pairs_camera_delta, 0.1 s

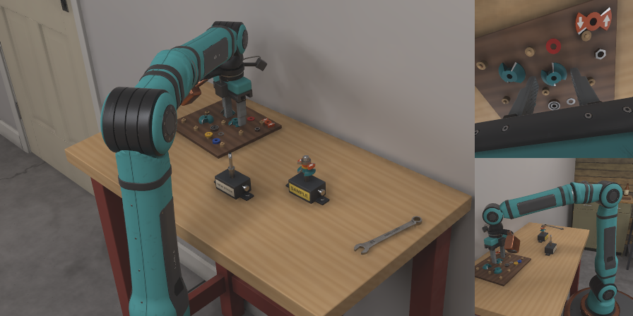R -6 -109 1886, 8 84 54, 58 40 -71, 51. Camera 957, -8 -84 -54

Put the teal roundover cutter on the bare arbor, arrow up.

position x=+1 y=+8 z=+5
